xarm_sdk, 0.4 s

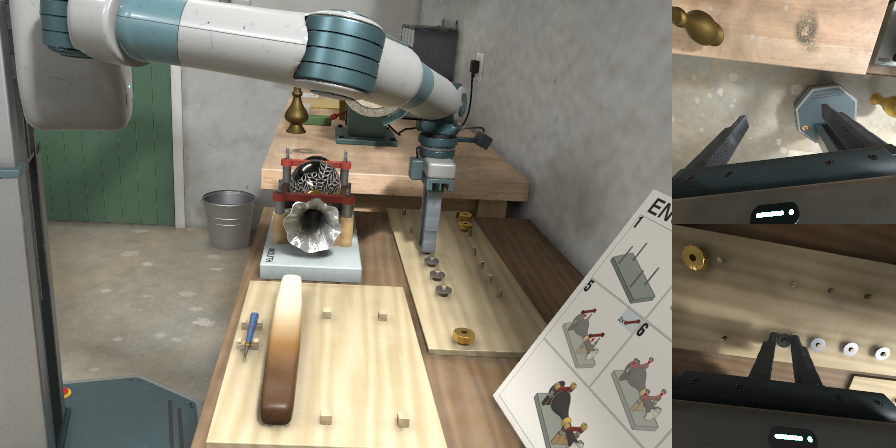R 655 -298 831, 0 0 -100, -25 -97 0, 26. L 380 331 1078, 0 0 -100, 0 -100 0, 128. Base. Camera 180 -1302 1237, 27 91 -33, 96 -26 5
right.set_servo_cartesian([654.6, -298.5, 831.4, 179.8, 0.0, -14.3])
right.set_gripper_position(169)
left.set_servo_cartesian([380.2, 330.9, 1078.0, -180.0, 0.1, 0.0])
left.set_gripper_position(850)
base.move(0.0, 0.0, 0.0)

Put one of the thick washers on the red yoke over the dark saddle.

right.set_servo_cartesian([637.7, -261.0, 893.9, 179.8, -0.1, -14.3])
right.set_gripper_position(150)
left.set_servo_cartesian([380.2, 331.1, 1078.1, -180.0, 0.1, 0.0])
